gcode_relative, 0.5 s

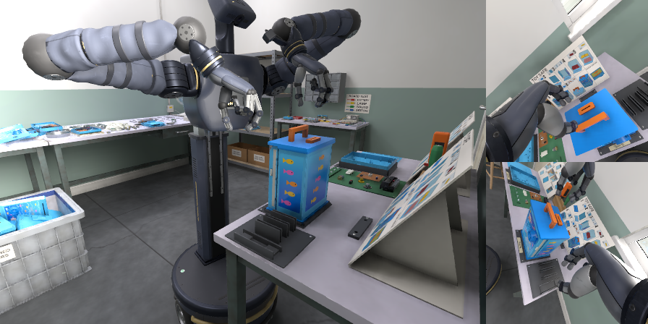R 415 -185 287, 1 0 -100, 52 85 0, 30, tips 15 24 124, 24 69 126, 6 69 125, -10 40 66, -21 39 60. L 428 49 335, 1 0 -100, -97 -25 -1, 40, tips 15 -19 125, 23 -74 125, 6 -75 125, -10 -40 66, -22 -39 60. Base. Camera 914 -519 381, -79 54 -30, 57 82 -1

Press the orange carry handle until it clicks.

T1 G91 G1 X0.0 Y0.0 Z0.0 A0.0 B0.0 C0.0 S29.4
T2 G91 G1 X-20.0 Y82.0 Z20.7
